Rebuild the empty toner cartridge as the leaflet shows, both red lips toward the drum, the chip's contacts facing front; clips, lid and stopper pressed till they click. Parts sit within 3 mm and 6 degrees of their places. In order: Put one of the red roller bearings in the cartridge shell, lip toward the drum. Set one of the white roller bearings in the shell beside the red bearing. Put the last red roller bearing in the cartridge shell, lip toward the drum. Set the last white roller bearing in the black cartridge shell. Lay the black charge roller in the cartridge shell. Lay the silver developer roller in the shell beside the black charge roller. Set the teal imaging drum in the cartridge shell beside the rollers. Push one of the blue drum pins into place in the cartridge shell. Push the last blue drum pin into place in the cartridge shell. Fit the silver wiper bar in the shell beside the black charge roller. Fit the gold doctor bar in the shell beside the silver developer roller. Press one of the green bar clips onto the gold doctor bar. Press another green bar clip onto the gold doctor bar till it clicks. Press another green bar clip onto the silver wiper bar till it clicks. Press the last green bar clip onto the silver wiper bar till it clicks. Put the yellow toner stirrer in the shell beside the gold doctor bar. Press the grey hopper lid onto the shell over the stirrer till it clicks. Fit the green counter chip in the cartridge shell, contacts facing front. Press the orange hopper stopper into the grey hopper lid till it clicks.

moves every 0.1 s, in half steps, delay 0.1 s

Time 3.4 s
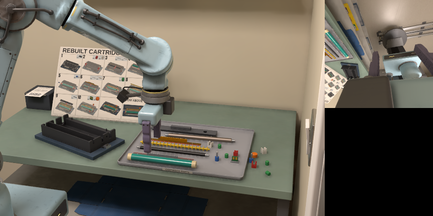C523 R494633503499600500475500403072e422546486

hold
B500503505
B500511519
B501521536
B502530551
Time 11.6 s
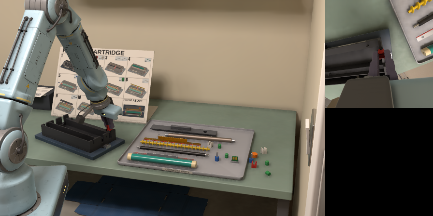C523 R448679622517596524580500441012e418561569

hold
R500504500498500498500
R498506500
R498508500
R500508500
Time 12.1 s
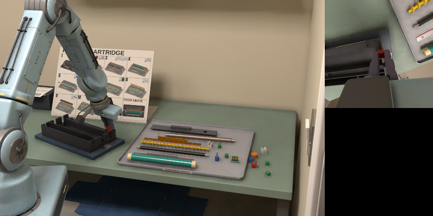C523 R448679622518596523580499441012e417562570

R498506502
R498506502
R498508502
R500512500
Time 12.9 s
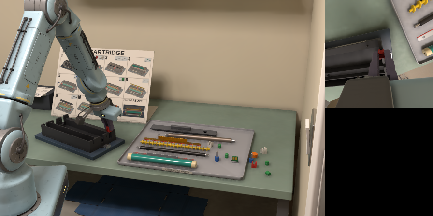C523 R447680622518596523580499441012e417562570

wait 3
R498502500
hold
R498502500502500502500
R500502500
R502502500
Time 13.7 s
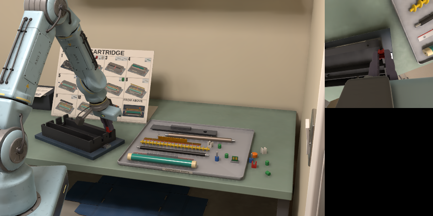C523 R447680622518596524580500441012e418562570

R500504500
R500508500
R500510500
R500512500
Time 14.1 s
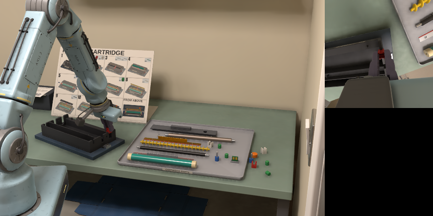C523 R447682622517595524580500441012e418563571

R500512500
R498512500
R498510500
R500510500
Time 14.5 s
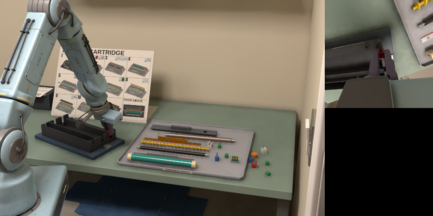C523 R447684622518595524580500441012e418564573

R500512500
R500512500
R500510500500500500510
R500508500500500500505
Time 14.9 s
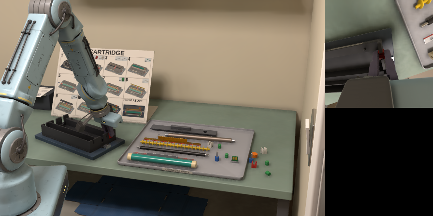C523 R447686622517595524580500441012e419566575

hold
hold
hold
hold
R500486500
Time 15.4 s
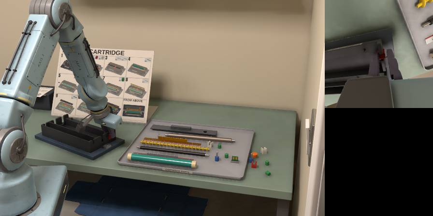C523 R447687622517595524580500441017e419566575

R500468500
R504450500498498500500
R514444499496494498504
R548456495492478497500
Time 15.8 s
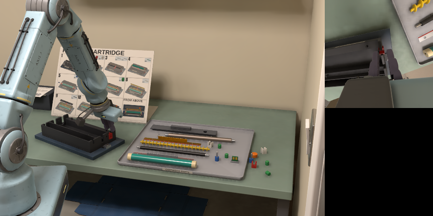C523 R449677622517596523582499442018e419561568

R581476490488462497500e569502465
R607490488485452495500e589518469
R613498489483444496500e598530470
R619504486482442498500e600542472
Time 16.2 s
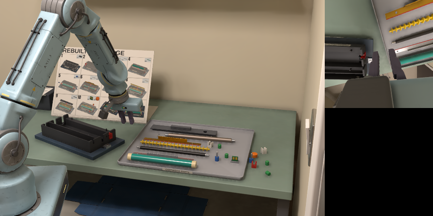C523 R466674620514597519595493469021e431562563

R621508486484442498500e596548473
R621508486486442497500e592554475
R619508486486442499500
R617506487486442499500
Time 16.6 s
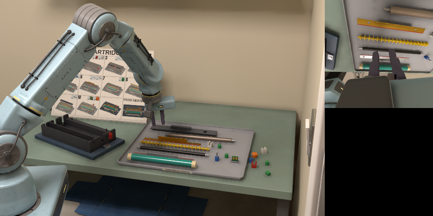C523 R496676617507599511598491519021e457576556

R617506487486442501500
R611508487488444503500
R604510490490448503500
R592512491492454503500
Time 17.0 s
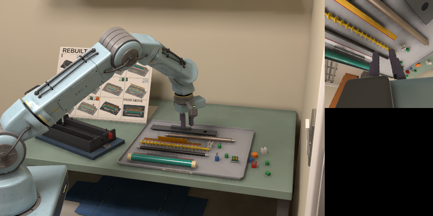C523 R518677614502600504584496554021e469589554

R582516492494460503500
R572520493494466503500
R544524496496478500500
R524528498498488500500
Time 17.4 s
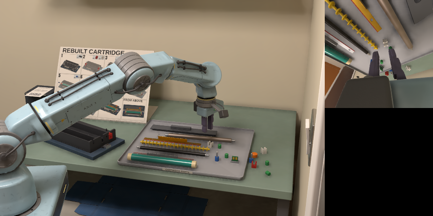C523 R536682613499600500565501576021e477611559

R510518499500494500500
hold
hold
hold
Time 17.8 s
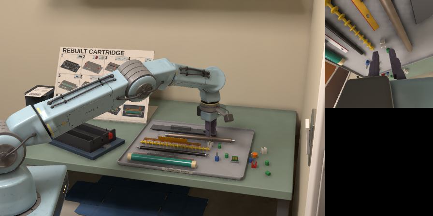C523 R537685612499600500563501578021e478614560

R500516502
R500534502500502498500
R502538504
R502532504
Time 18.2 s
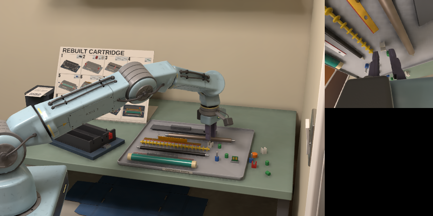C523 R537690613499600500564501577021e478616560

R502526504
R502518504
R502508502
hold
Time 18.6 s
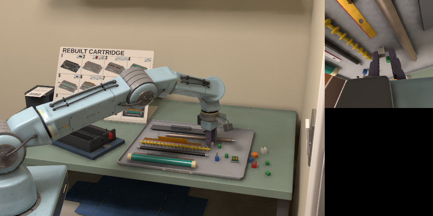C523 R537694613500600500564501577021e479620561

hold
R500500500500500500488
hold
hold
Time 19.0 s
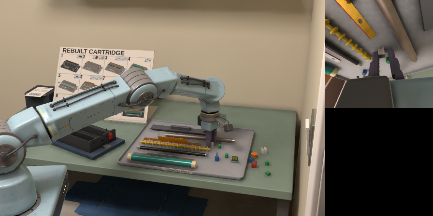C523 R537694613500600500564501577012e479620561

R500500500502500500495
hold
R500500500500500500500
R500500500500500500504
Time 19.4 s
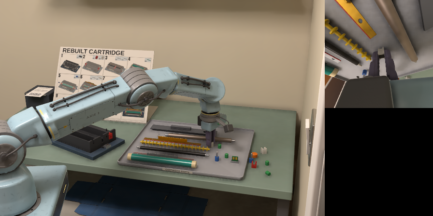C523 R537694613500600500564500577012e479620561

hold
hold
hold
hold
R500478500
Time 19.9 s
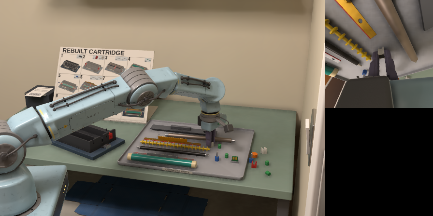C523 R537694613500600500564500577012e479620561

R496456500
R472442501500512500500
R448444501498524500500
R424454499500534500500
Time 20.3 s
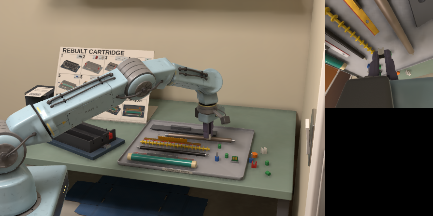C523 R532683614500600500571500571012e476607559

R412472500500540500500
R401482499500544502500
R390486503500550502500
R382488501500554500500
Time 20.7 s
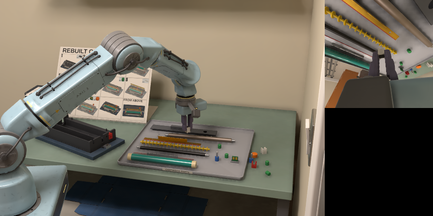C523 R510678614500600500590500544012e466587556

R380490502500554500500
R383492499500554502500
R384490501500554502500
R380490502498554502500
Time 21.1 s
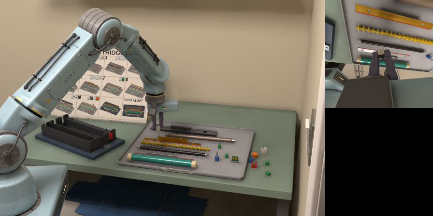C523 R484676614500600501600500503012e451572559

R382490501498554502500
R384492501500554500500
R382492501500554500500
R392498502500550502500
